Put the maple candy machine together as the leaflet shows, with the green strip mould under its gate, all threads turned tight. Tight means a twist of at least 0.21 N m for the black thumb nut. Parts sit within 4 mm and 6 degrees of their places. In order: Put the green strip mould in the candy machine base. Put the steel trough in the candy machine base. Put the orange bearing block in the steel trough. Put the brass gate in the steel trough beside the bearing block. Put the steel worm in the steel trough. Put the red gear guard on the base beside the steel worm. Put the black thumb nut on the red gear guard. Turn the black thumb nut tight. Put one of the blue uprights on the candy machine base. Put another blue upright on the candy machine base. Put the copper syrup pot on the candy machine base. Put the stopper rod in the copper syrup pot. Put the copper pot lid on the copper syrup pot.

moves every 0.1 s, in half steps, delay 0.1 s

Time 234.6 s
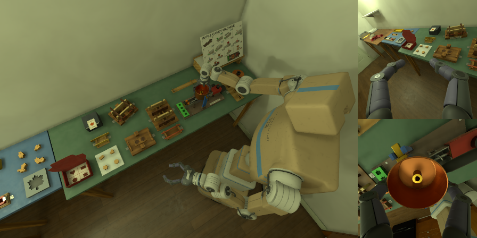C564 R550783454501600502600499500101t500441646i500559647e609721419 L491735290411537528540528587051t500534645i500467646e593751247

R504498499t500519501i500469500
Rt500500501i500500501
Rt500498500i500502500
Rt500496500i500503500
Rt500490500i500509500
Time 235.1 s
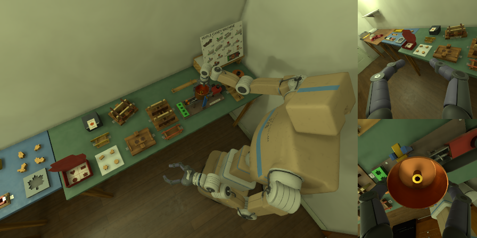C564 R550783454501600502600499500106t500439646i500561647e608721419 L491735290411537528540528588051t500534645i500467646e593751247

Rt500489499i500511499
Rt500494500i500506500
Rt500499500i500501500
Rt500502500i500498500
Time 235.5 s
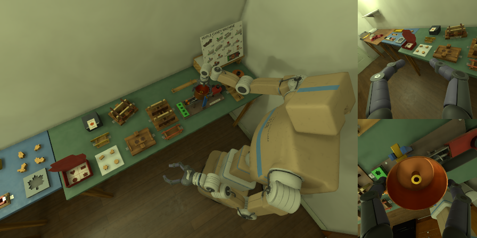C564 R550784454501600502600499500126t500428646i500571646e608721419 L491735290411537528540528588051t500534645i500467646e593751247

hold
R503488497t500501500
R503474497
R500458496
R500440496
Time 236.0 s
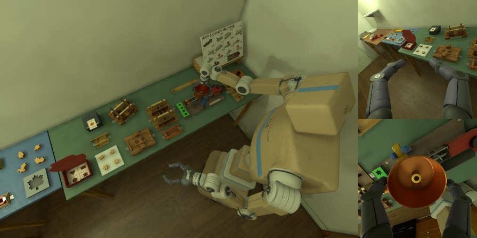C564 R550782454501600502600499500122t500430646i500569647e608721418 L491735290411537528540528587051t500534645i500467646e593751247

R503438497503496503500
R506450498511488507500
R509468496521476511500
R516480496532466518500
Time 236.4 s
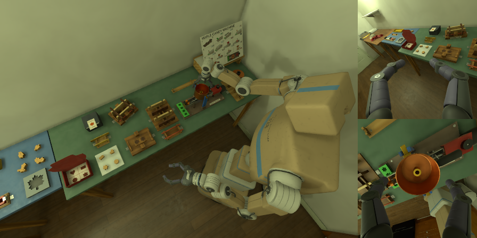C564 R550771454498600505600502503122t500430646i500569647e609723417 L491735290411537528540528588051t500534645i500467646e593751247

R524490495535460519500
R534496494535458519500e581568482
R538500492529464515500
R533502492521472511500
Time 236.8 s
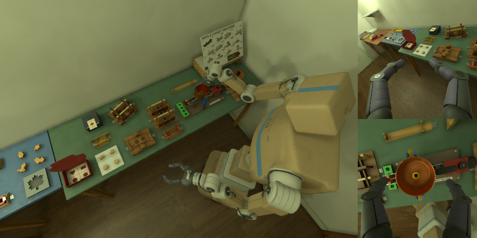C564 R554768453481595526594510532122t500430646i500569647e622737412 L491735290411537528540528588051t500534645i500467646e593751247

R523502493513482506500
hold
hold
R502498499500500500500
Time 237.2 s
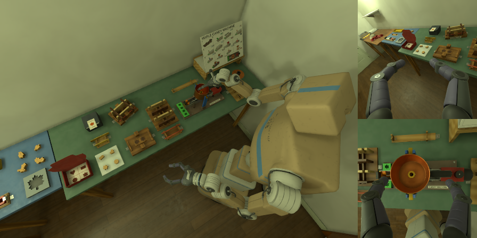C564 R558769452472590533588511546122t500430646i500569647e632743410 L491735290411537528540528587051t500534645i500467646e593751247

hold
hold
hold
hold
R501498502
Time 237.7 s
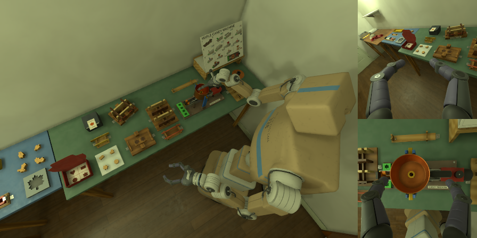C564 R558769452472590533588511546122t500430646i500569647e632743410 L491735290411537528540528588051t500534645i500467646e593751247

hold
hold
hold
B501499499
B505495490
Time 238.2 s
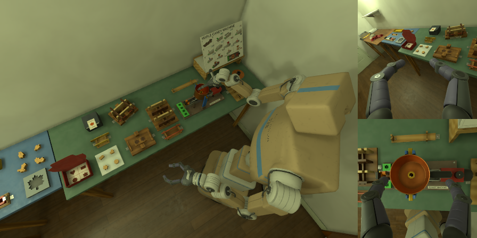C564 R558769453472590533588511546122t500430646i500569647e632743410 L491735290411537528540528588051t500534645i500467646e593751247

B512488475
B521479457
B527472444
B531468436
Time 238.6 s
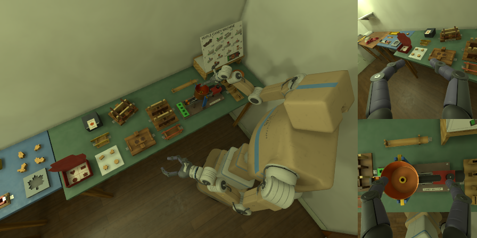C564 R563768459474590534590511542122t500430646i500569647e635743417 L488735300413537533544528586051t500534645i500467646e585751257

B532467435
B530469438
B524475449
B518481462
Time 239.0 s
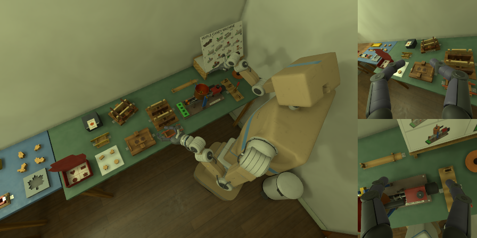C564 R586769493481590538597511522122t500430646i500569647e648743432 L481736352421537549560528575051t500534645i500467646e569751284

B509490481
hold
hold
hold
